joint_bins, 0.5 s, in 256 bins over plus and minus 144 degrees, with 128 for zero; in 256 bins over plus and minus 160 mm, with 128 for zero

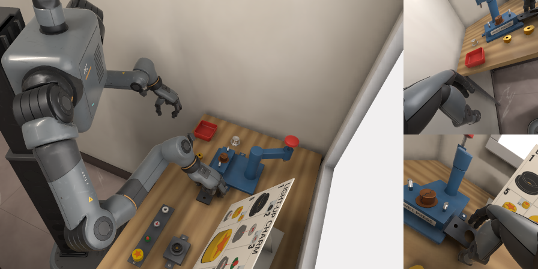R joints 20 45 -64 115 -2 -79 102, 482 -118 20, 6 12 -99, 91 -42 0, 65, tips 17 6 123, 27 88 125, 6 88 125, -13 41 64. L joints -42 12 -20 141 -7 -67 15, 314 236 44, -10 -1 -99, -99 -5 10, 40, tips 17 -18 123, 26 -75 124, 6 -75 125, -13 -40 67. Torso joints 727. Base. Camera 386 -759 932, 6 70 -71, 100 -2 6

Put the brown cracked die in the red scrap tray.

128 129 129 131 129 126 127 167 128 128 128 128 128 128 128 128 128 128 127 130 128 128 128 128 128 128 128 108 128 128 128 128 128 128 128 128 128 128 128 128 128 128 128 128
